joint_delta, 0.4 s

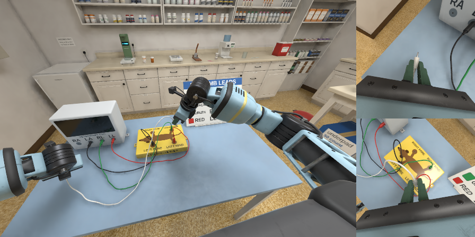R joints 92 33 -64 96 -110 79 -2, 583 -110 206, 34 33 -88, 83 -55 12, 12. L joints 106 53 -111 106 -132 85 -93, 517 392 74, 32 50 -81, 46 -82 -32, 11. Torso joints 463. Base. Camera 160 -20 572, 75 -18 -63, -24 -97 0

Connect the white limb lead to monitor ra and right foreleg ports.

R465391524358428331520489 L509478487421493418332489 B500500500
